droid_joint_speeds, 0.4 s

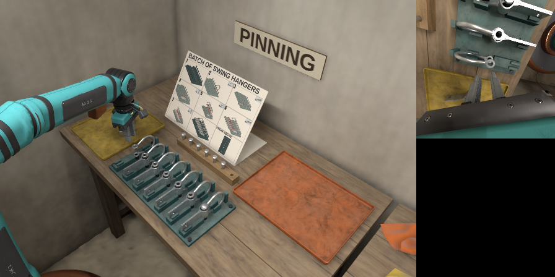R joints -33 -2 108 0 74 -94, 537 310 105, 0 0 -100, -80 -60 0, 20. Base. Camera 258 -609 900, 42 62 -66, 83 -56 0

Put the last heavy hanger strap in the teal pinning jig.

[-0.14, 0.16, -0.17, -0.01, 0.02, 1.85, 0.81, 0.000, 0.000, 0.000]
